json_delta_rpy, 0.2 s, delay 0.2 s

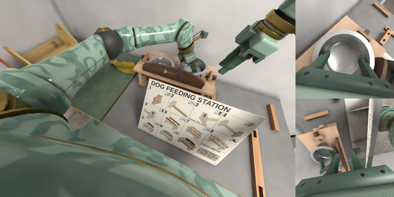R 494 -91 339, 0 26 -96, -100 0 0, 34. L 629 -1 204, 26 -45 -85, -86 -51 1, 87. Base. Camera 125 30 572, 48 23 -84, 43 -90 0

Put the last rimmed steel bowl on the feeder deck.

{"left": {"position": {"x": -0.4, "y": -0.1, "z": -15.1}, "rotation": {"roll": 0.5, "pitch": 0.3, "yaw": 0.0}, "grip": 0.84}}
